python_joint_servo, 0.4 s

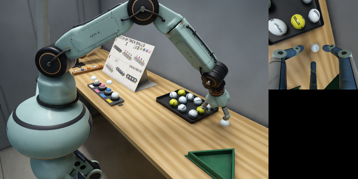R joints 26 48 81 51 33 -32, 628 -213 78, 46 19 -87, 76 -59 27, 61, tips 0 -38 146, 33 19 146, -33 20 146. Torso joints 286. Base. Camera -10 -802 585, 32 83 -46, 94 -35 0
arm.servo_j([0.454, 0.840, 1.421, 0.883, 0.578, -0.554])
arm.gripper.move(0.061)
arm.move_thumb(0.000, -0.038, 0.146)
arm.move_index(0.033, 0.019, 0.146)
arm.move_middle(-0.033, 0.020, 0.146)
torso.move(0.286)
base.move(0.000, 0.000, 0.000)

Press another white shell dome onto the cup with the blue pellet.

arm.servo_j([0.448, 0.937, 1.299, 0.848, 0.568, -0.422])
arm.move_middle(-0.033, 0.019, 0.146)
